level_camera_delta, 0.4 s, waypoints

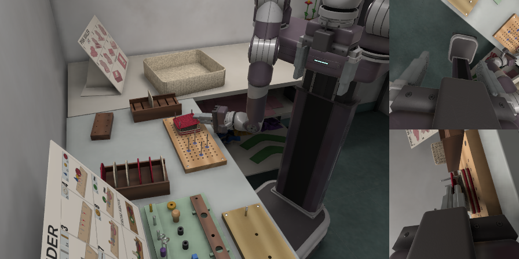R 13 659 1012, -93 15 35, 14 99 -6, 4. L 276 298 612, 0 100 0, -68 0 73, 94. Base. Camera 718, 0 58 82, 100 -1 0

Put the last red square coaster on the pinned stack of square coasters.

R499500500500500500511 L500500500 B500500500
